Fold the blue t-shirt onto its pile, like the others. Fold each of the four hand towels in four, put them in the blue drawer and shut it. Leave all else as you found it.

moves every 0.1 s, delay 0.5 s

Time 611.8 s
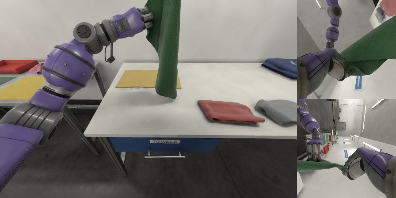C541 R525466368459548578410463476000t517543622i521559625m504557625r488553622e576499287 L499506372549495587421538547001t516460623i522444625m504444625r487447623e424555290 E500540

R508501500495506506500 L493489500490497494500t502483493i499511496m500505498
R508501500494506506500 L493489501490496494500
R508501500494506506500 L493489501490496494500t503482493i500511496e484474495
R508502500494506506500 L493489501489496494500e484471494
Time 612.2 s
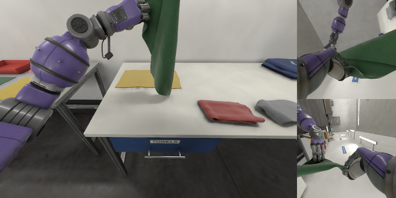C541 R528467368461552577412453487001t517542622i521559626m504557624r488553622e581502286 L496502373545504589422551537001t515460623i521445625m504444625r487445624e419550290 E500540

R509502500495505506500 L493489501489496494500i500511496e486471494
R509502500494506506500r500499500 L492489502489496493500m501505498e488470494
R509502500494506506500m500496499 L492488503490496493500e491474494
R508502500495506506500t499512495 L492488503490496494500r501511495e496483496
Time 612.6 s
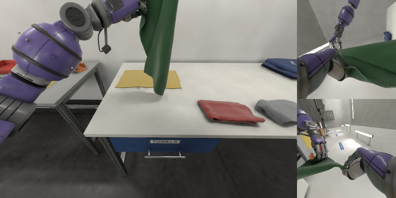C541 R530469368463555575416445499001t518542622i522560626m504557624r488553622e585505285 L494497372542513590425562525001t514461624i520445625m504445625r487442624e413541288 E500540

R509503501495506506500 L492488503490496494500e499489499
R509503501494506506500 L491488503489495493500
R509503501494506506500i498485495m500495498e508500495 L490488504489495493500r500511496
R508501500495506506500e510497493 L490485504490495493500r500511496
